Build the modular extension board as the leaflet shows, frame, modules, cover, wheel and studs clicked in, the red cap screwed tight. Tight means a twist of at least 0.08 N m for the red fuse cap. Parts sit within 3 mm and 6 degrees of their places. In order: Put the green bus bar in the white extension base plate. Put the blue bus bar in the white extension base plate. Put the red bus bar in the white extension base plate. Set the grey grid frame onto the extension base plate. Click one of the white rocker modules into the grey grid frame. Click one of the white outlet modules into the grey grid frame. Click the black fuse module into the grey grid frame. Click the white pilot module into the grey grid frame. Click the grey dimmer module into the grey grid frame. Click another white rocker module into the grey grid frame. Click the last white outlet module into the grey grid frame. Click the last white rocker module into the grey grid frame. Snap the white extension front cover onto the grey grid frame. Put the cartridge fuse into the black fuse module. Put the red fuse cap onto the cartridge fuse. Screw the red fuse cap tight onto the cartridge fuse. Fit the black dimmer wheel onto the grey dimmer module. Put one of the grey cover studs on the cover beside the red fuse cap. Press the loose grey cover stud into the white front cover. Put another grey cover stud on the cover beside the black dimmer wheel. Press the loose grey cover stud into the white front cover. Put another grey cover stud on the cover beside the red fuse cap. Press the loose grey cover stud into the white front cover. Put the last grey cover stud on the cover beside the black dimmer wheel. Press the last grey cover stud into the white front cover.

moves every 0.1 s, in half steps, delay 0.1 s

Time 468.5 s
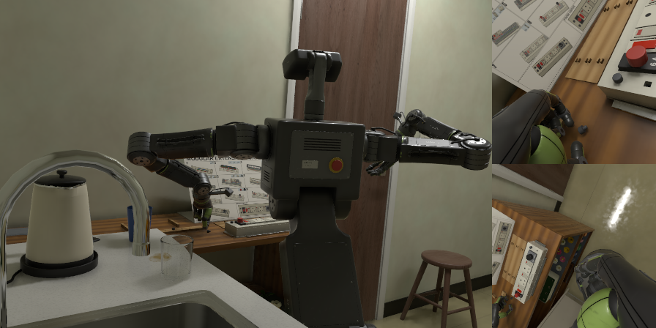C508 R621552702407534488527588540096t515488623i521606624m504606625r487607622l472604602e684535628 L469631703500600500495500400011t518471607i518435608m506456574r490460566l479461560e421547630

L503508507
L507516517e503508528
L507518515500498500500e503508528
L501516508
L500516500
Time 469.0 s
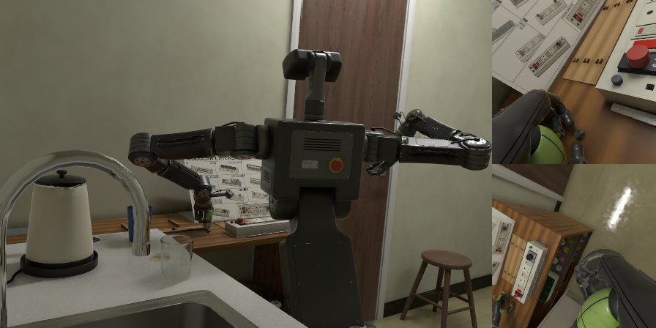C508 R621552702407534488527588540096t515488623i521606624m504606625r487607622l472604602e684535628 L471634706500600500495500400011t518471607i518435608m506456574r490460566l479461560e422548634

L500512498
L500508498
hold
hold
Lt500495500i500505500
hold
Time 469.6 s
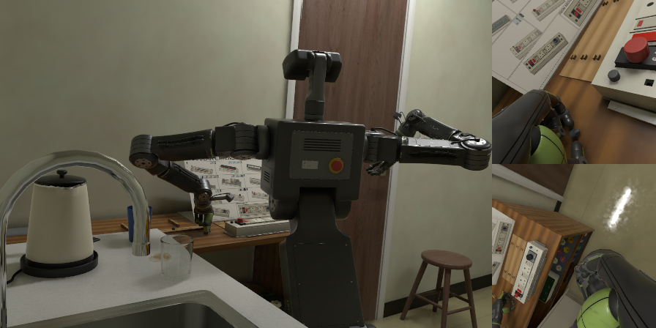C508 R621552702407534488527588540096t515488623i521606624m504606625r487607622l472604602e684535629 L471636706500600500496500400010t518471607i518435608m506456574r490460566l479461560e422550635

hold
Li501505500
Lt500499500
Lt500499500i501504501
Lt500502500i499500500
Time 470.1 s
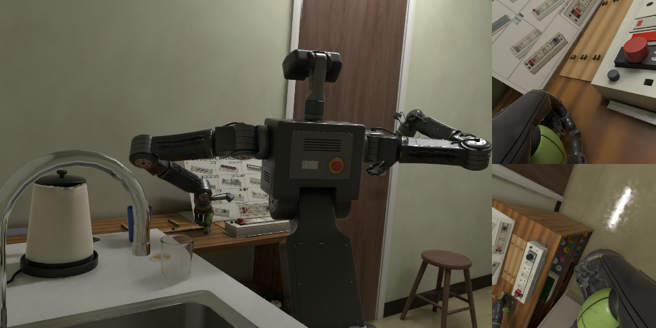C508 R621552702407534488527588540096t515488623i521606624m504606625r487607622l472604602e684535629 L471636705500600500496500400002t518466606i519442608m506456574r490460566l479461560e422550635

Lt500499499i500502499m500500499r500500499l500500499
Lt500498498i500502498m500500497r500500497l501500497
Lt500496498i500503499
Lm500500497r500500497
Li500503499m500500497r500500497l501500497
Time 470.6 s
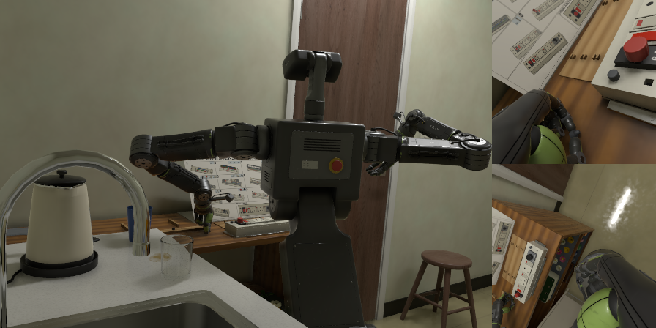C508 R621552702407534488527588540096t515488623i521606624m504606625r487607622l472604602e684535629 L471636705500600500496500400001t518466606i519443607m507456572r490460563l479461558e422550635

Lm500500497
Li501504499m500500497r500500497
Lm500500497r500499497l500499498
L500498500500500502500
L500492498501500504500t500497499m500500497
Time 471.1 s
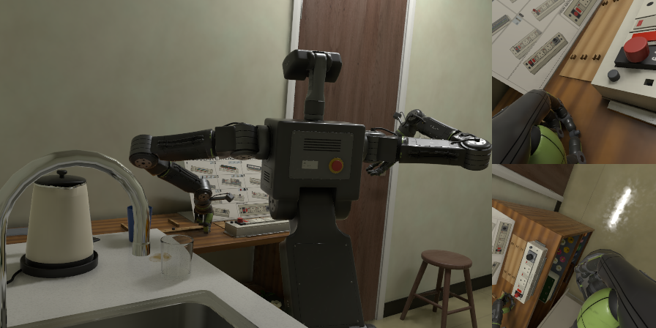C508 R621552702407534488527588540096t515488623i521606624m504606625r487607622l472604602e684535629 L471636706500600500496500400001t518465606i519443607m507456567r490460559l479461554e422550635

L501486496500500510500
L503486493501500528500m500499498r499499499l500499499
L506492489502502544500
L506496487504500552500
L503498485504500552500
